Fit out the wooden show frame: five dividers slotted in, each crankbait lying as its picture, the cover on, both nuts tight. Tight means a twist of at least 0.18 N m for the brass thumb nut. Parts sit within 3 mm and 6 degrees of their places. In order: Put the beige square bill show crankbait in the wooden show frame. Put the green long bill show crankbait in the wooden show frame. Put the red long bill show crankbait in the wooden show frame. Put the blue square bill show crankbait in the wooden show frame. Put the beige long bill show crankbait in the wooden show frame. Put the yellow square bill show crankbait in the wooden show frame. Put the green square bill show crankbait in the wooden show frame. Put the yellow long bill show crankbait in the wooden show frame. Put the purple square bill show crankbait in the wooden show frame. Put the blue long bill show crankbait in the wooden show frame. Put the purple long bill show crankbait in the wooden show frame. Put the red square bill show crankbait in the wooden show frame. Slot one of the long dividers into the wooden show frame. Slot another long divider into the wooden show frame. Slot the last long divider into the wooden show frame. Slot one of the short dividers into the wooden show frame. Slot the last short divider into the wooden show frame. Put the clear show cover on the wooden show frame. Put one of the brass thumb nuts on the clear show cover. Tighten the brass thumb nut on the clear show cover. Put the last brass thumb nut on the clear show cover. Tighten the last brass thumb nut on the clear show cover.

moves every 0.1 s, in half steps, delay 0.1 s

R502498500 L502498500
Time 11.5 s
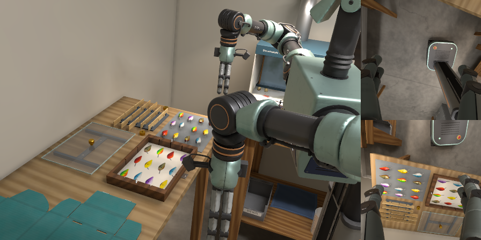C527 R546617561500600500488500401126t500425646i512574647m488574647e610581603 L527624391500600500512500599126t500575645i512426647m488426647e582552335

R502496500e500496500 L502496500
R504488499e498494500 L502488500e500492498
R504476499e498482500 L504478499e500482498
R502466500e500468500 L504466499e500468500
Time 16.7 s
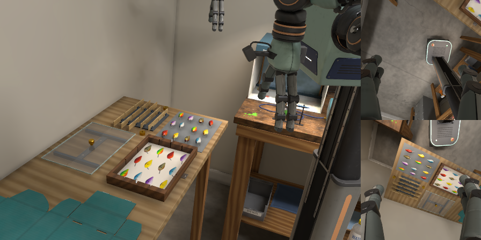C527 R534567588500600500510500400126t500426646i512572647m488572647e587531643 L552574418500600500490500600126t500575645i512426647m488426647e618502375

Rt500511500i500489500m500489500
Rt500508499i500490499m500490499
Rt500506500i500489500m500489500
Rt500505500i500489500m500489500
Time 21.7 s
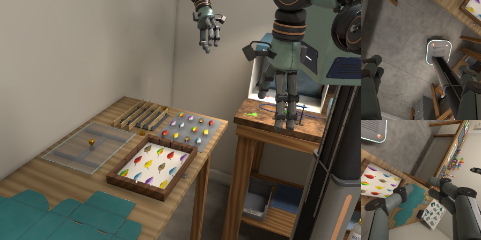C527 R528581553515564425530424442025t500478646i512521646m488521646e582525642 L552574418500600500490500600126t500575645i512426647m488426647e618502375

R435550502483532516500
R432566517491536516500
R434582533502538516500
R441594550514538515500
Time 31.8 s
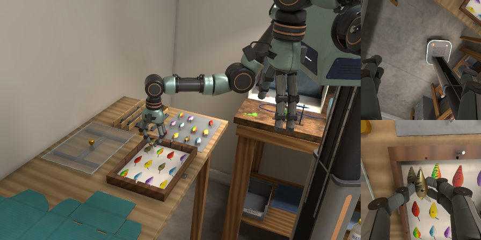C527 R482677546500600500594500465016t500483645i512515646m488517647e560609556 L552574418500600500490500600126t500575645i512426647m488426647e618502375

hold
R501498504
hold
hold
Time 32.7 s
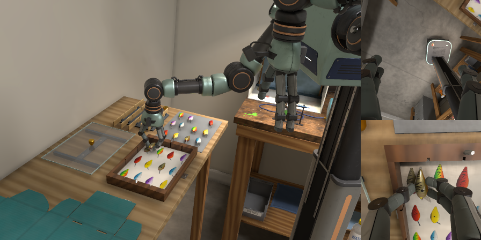C527 R481682546500600500594500466016t500483645i512515646m488517647e559608556 L552574418500600500490500600126t500575645i512426647m488426647e618502375

Rt500503499i500498499m500497499
Rt500499500i500501500m500501500
Rt500498500i500502500m500502500
R502500502t500497500i500503500m500503500
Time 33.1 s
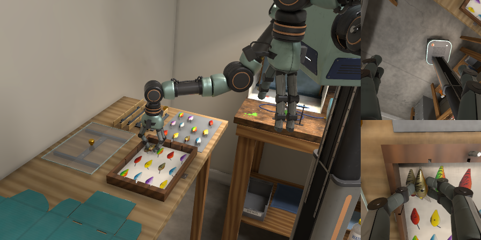C527 R481683546500600500594500467019t500481646i512516646m488518647e559608557 L552574418500600500490500600126t500575645i512426647m488426647e618502375

hold
Ri500502500
hold
R500498502500500502500t500497500
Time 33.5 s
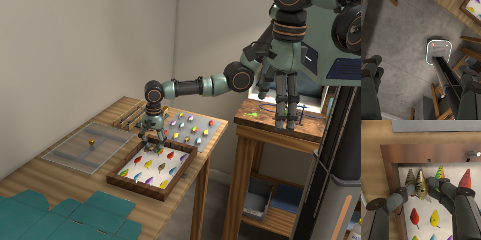C527 R481683546500600500594500467022t500481645i512519646m488521647e559608557 L552574418500600500490500600126t500575645i512426647m488426647e618502375

R502496502502496508500
R504494501504492518500
R506490501506486529500t500498500
R510486498510482537500i500501500
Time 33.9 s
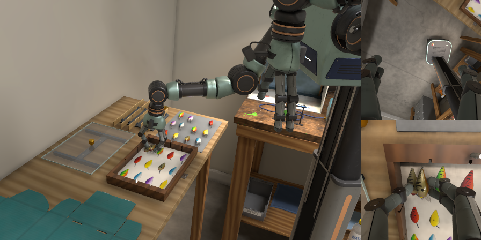C527 R481683546490600502595510471025t500478645i512519646m488521647e563611556 L552574418500600500490500600126t500575645i512426647m488426647e618502375

R512484497511482541500t500501500
R510486498509482541500
R506490501508484535500
R501492504508488525500
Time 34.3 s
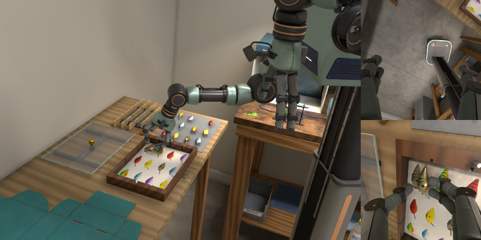C527 R482680546461592505591539485025t500478645i512520646m488521647e582617553 L553574418500600500490500600126t500575645i512426647m488426647e618502375

R495496505503494514500
R489500506
R487502507500500502500
R487502507
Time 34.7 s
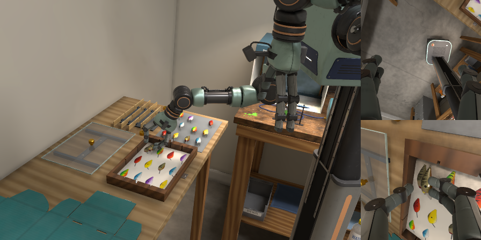C527 R480679547453588505588547490024t500479645i512520646m488521647e587618553 L552574418500600500490500600126t500575645i512426647m488426647e618502375

R490500508500500500500
R492498508
R495500505
R500498502
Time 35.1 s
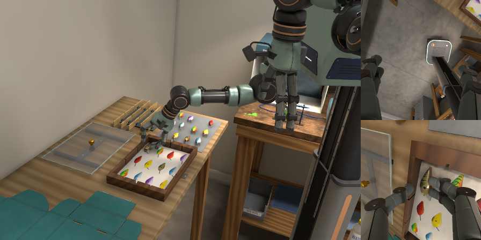C527 R478679548453588505588547490024t500479645i512520646m488521647e584617554 L552574418500600500490500600126t500575645i512426647m488426647e618502375

R506492499499500496500
R510484498498500490500
R507472496497500478500
R506466499495500470500
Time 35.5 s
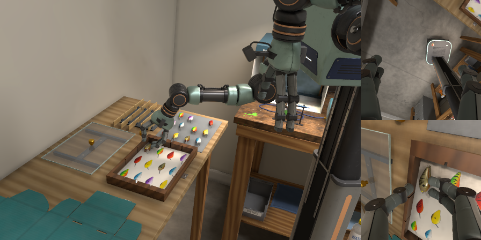C527 R479678547458591504590542489024t500479645i512520646m488521647e583617554 L552574418500600500490500600126t500575645i512426647m488426647e618502375

R502468500496500472500
R502480502497500478500
R502488502
R504494501
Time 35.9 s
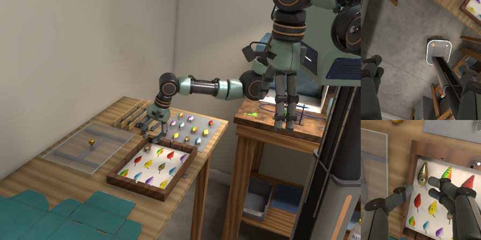C527 R480672547475597503596525489024t500479645i512520646m488521647e574615555 L552574418500600500490500600126t500575645i512426647m488426647e618502375

hold
hold
R504496509500510500500
R506496519498520498500
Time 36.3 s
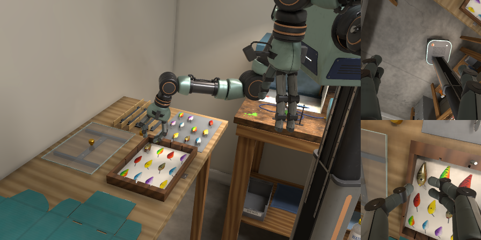C527 R480672547475597503596525488024t500479645i512520646m488521647e574615555 L553574418500600500490500600126t500575645i512426647m488426647e618502375

R512498534497538497500
R518498545497554497500
R525498558497572497500
R530498569497584495500
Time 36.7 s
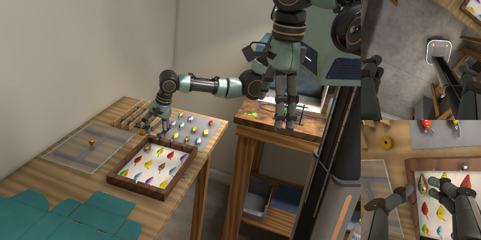C527 R483671554479598508588522457024t500479645i512520646m488521647e574615557 L552574418500600500490500600126t500575645i512426647m488426647e618502375

R531498577495592495500
R530498579495596495500
R532500581495598495500
R532500579493596497500
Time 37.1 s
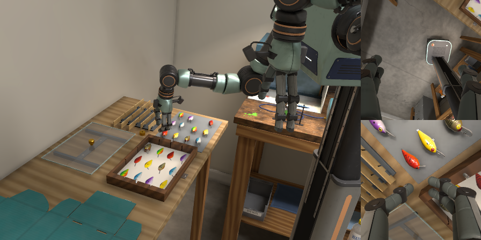C527 R489671571492599515541517410024t500479645i512520646m488521647e574615567 L552574418500600500490500600126t500575645i512426647m488426647e618502375

R532500579494596501500
R532498579494596501500
R532498579492596502500
R532498579492596502500
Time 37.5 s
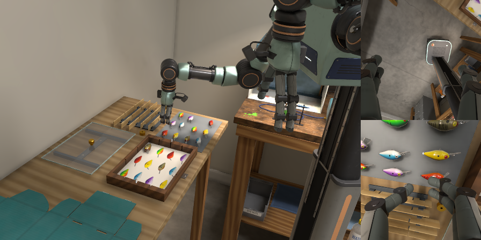C527 R495672588502599512471512405024t500479645i512520646m488521647e574613582 L552574418500600500490500600126t500575645i512426647m488426647e618502375

R534498581495598503500
R534498579497596505500
R534498581497598507500
R533498577497596507500
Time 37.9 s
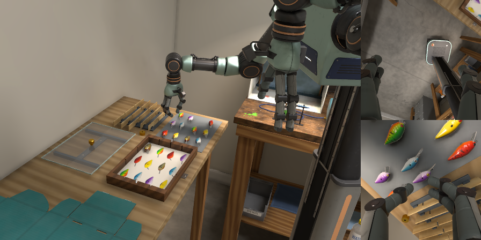C527 R502672605506600505415507448024t500479645i512520646m488521647e578608599 L552574418500600500490500600126t500575645i512426647m488426647e618502375

R533498575497594507500
R531500573499590506500
R526504560499574506500
R520512545499556504500
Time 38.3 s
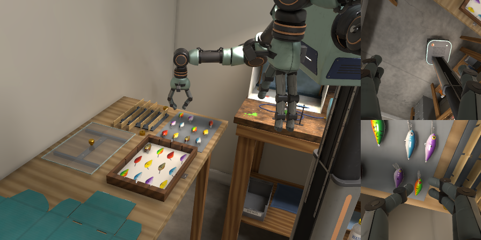C527 R508672621503600501401503513024t500479645i512520646m488521647e584601613 L552574418500600500490500600126t500575645i512426647m488426647e618502375

R514526526500534502500
R506534511500514502500
R502524502500504502500
hold
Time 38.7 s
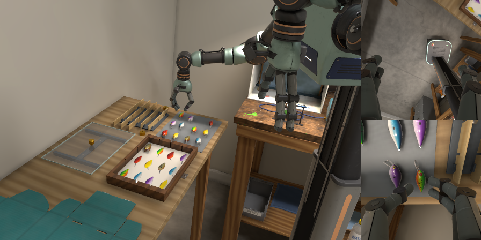C527 R510678626501600500406501534024t500479645i512520646m488521647e586599616 L552574418500600500490500600126t500575645i512426647m488426647e618502375

hold
hold
hold
R502498500
R502498498
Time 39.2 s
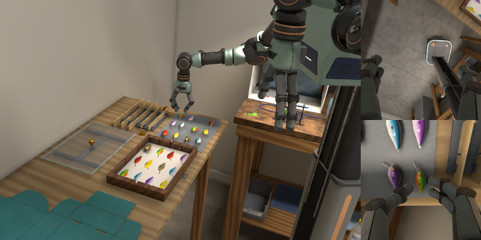C527 R510678626501600500406501534024t500479645i512520646m488521647e586600615 L552574418500600500490500600126t500575645i512426647m488426647e618502375

hold
hold
hold
R504512501500494500500
R507528503500490502500
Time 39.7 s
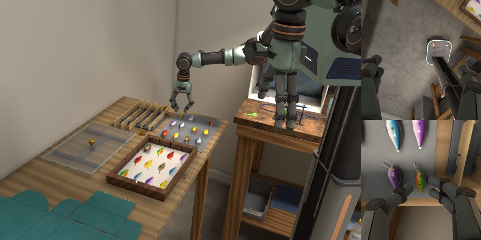C527 R510678626501600500406501534024t500479645i512520646m488521647e586600615 L552574418500600500490500600126t500575645i512426647m488426647e618502375

R506528501
R504522499
R502512500
R502504500
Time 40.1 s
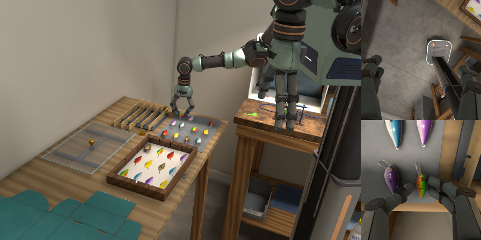C527 R511684626500600500405500530024t500479645i512520646m488521647e586601613 L552574418500600500490500600126t500575645i512426647m488426647e618502375

hold
Rt500504500i500496500m500495500
Ri500495500
Rt500505500m500495500
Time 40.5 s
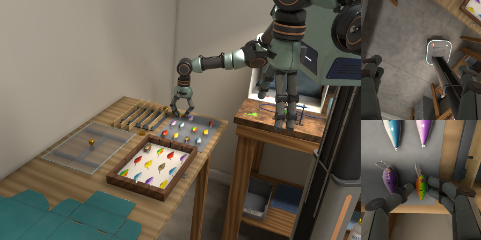C527 R511685626500600500405500530021t500480645i512519646m488519647e585602613 L552574418500600500490500600126t500575645i512426647m488426647e618502375

Rt500505500i500495500m500494500
Ri500495500m500494500
Rt500501500i500499500m500499500
Rt500505498i500496499m500496498
Rt500511495i500493497m500492496
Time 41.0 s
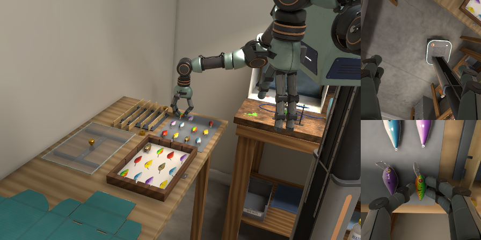C527 R511684626500600500405500530015t500483646i512515647m488515648e585602613 L552574418500600500490500600126t500575645i512426647m488426647e618502375

Rt500513494i500490496m500490495
R502498500
Rt500513495i500490496m500490496
hold
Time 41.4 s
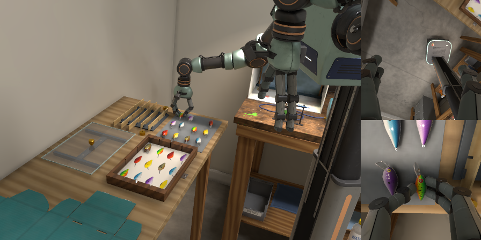C527 R511685626500600500405500530012t500485645i512515647m488514646e585602613 L552574418500600500490500600126t500575645i512426647m488426647e618502375

hold
R502478500
R502458498
R497440486
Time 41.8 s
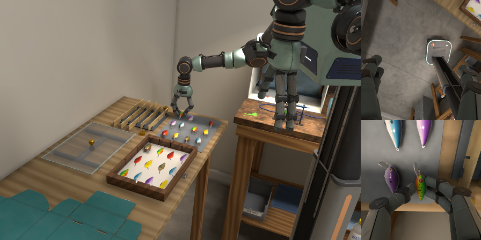C527 R511682626500600500405500530012t500485645i512514646m488514646e586601613 L552574418500600500490500600126t500575645i512426647m488426647e618502375

R492436463
R482456426
R473482395
R467496378
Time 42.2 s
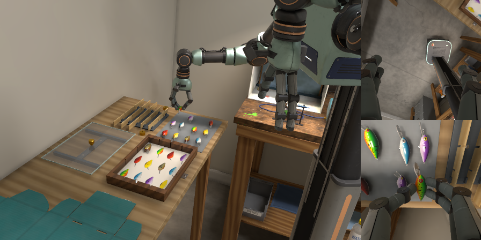C527 R508672615500600500405500530012t500485645i512514646m488514646e587600615 L553574418500600500490500600126t500575645i512426647m488426647e618502375

R468498376
R468498376
R469498380
R470498382
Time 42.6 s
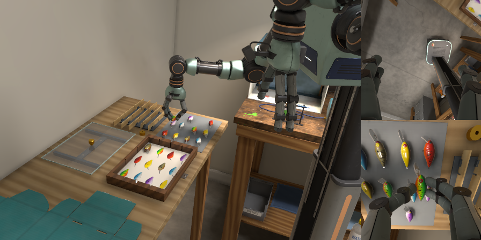C527 R501671588500600500405500530012t500485645i512514646m488514646e582611595 L552574418500600500490500600126t500575645i512426647m488426647e618502375

R471500379
R472500381
R469500380
R472504392
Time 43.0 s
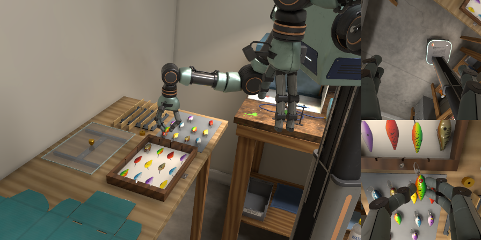C527 R495672562500600500405500530012t500485645i512514646m488514646e575615571 L552574418500600500490500600126t500575645i512426647m488426647e618502375

R475510405
R487520441
R495528477
R502520498
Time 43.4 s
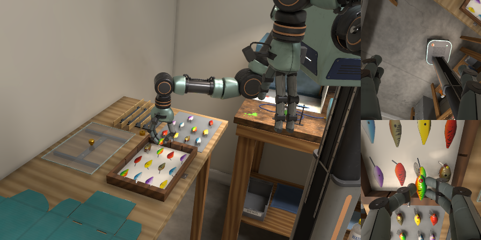C527 R490675544500600501405500530012t500485645i512514646m488514646e570613555 L552574417500600500490500600126t500575645i512426647m488426647e618502375

R503506503
hold
hold
R500516502498502500500
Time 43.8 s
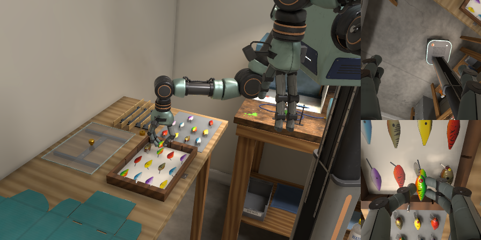C527 R490677544500600500405500530012t500485645i512514646m488514646e569613554 L552574418500600500490500600126t500575645i512426647m488426647e618502375

R498532502
R499530504
R501518504t500509497i500492497m500493498
R503508503t500503499i500497499m500498499
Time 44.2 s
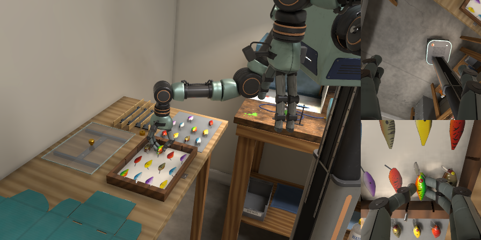C527 R490683544500600500405500531012t500485645i512514646m488514646e568613555 L552574418500600500490500600126t500575645i512426647m488426647e618502375

Rt500499500i500501500m500501500
Rt500498500i500502500m500502500
Rt500497500i500503500m500503500
hold
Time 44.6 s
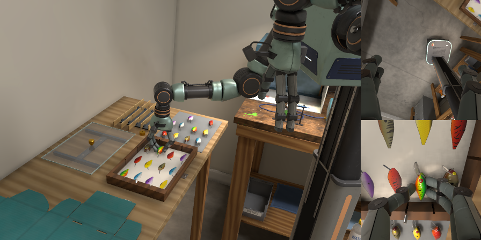C527 R490683544500600500405500531016t500483645i512516647m488516647e568613555 L552574418500600500490500600126t500575645i512426647m488426647e618502375

hold
Ri500502500
R502494502i500501500m500501500
R502480500t500499500
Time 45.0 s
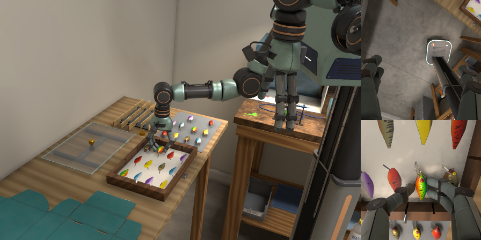C527 R490683544500600500405500531020t500481645i512518647m488518647e568613555 L552574418500600500490500600126t500575645i512426647m488426647e618502375

R502466500
R502456502
R500456502
R500472502
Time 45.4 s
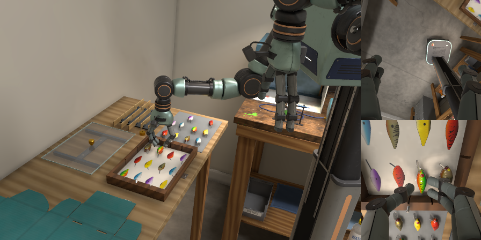C527 R490676544500600500405500531021t500480645i512519647m488519647e569613555 L552574418500600500490500600126t500575645i512426647m488426647e618502375

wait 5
R503498503
hold
hold
hold
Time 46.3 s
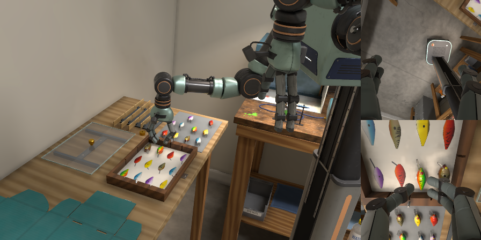C527 R490674544500600500405500531021t500480645i512519647m488519647e569613555 L552574418500600500490500600126t500575645i512426647m488426647e618502375

R506490507500494500500t500499500i500501500m500501500
R511482514500486500500
R522486524500468500500
R533496536500450500500
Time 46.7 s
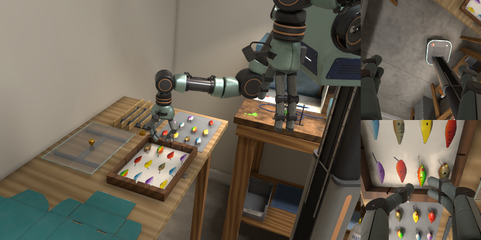C527 R491672546500600500403500524023t500479645i512519647m488519647e570614555 L552574418500600500490500600126t500575645i512426647m488426647e618502375

R544500550500432500500
R552498560500420500500
R555498564500412498500
R557500565500408498500
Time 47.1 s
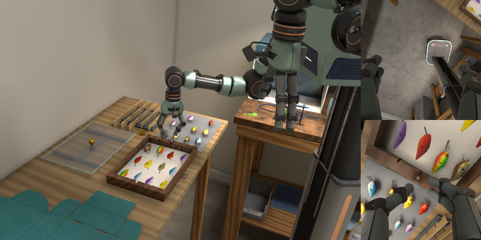C527 R501671557500600500404500471023t500479645i512520647m488520647e579617563 L552574418500600500490500600126t500575645i512426647m488426647e618502375

R558500567500406500500
R558500569500406500500
R558498567500406500500
R560498567500404500500
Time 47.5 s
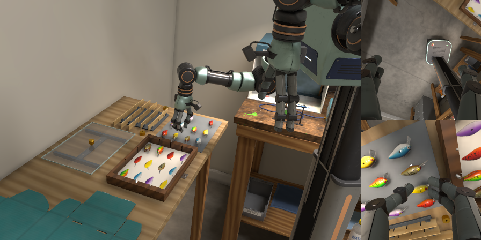C527 R512672572500600500445500416023t500479645i512520647m488520647e590618578 L552574418500600500490500600126t500575645i512426647m488426647e618502375

R560500567500406500500
R558500567500406500500
R557498565500408500500
R560498567500406500500
